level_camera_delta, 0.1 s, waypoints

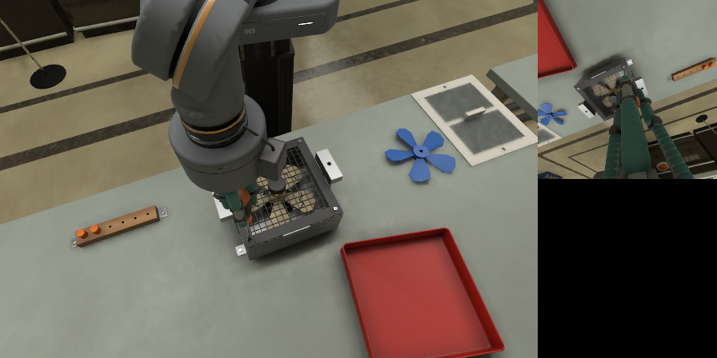R -63 435 203, 0 100 0, -78 0 -62, 31. Base. Camera 687, -4 86 50, 100 4 0

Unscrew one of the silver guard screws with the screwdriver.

R500502500500390500491 B500500500
